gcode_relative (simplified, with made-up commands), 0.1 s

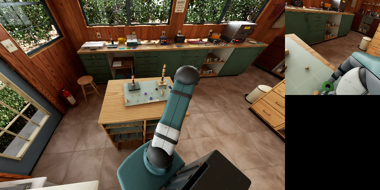R 395 -519 36, 50 -3 -87, -7 -100 0, 10, tips 15 28 124, 15 63 126, 7 44 66. Base. Camera 7 127 723, 58 -39 -71, -56 -83 0

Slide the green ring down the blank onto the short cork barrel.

G91 G1 X9.2 Y7.3 Z11.6 A0.0 B-0.1 C1.1 S0.0
M100 (thumb) 0.0 -1.2 1.1
M100 (index) 0.0 2.0 1.1
M100 (middle) 0.0 1.0 0.3
